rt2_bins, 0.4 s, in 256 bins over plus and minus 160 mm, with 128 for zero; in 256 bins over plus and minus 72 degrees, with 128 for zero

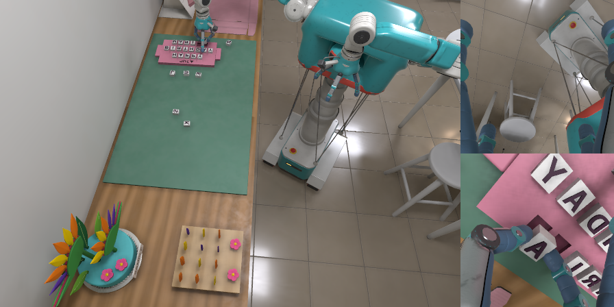R 245 -645 52, 1 1 -100, 48 -88 -1, 18, tips 0 -15 123, 90 0 114, 0 17 123, -88 0 115. L 417 34 271, 0 0 -100, 0 -100 0, 126, tips 0 73 123, 73 0 123, 0 -73 123, -73 0 123. Base. Camera 1206 86 983, -44 -26 -86, -53 85 2

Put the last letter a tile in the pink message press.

0 128 129 124 128 128 129 248 128 128 128 128 128 128 128 128 128 128 128 128 128 128 128 128 128 128 0 128 128 128 128 128 128 128 128 128 128 128 128 128 128 128
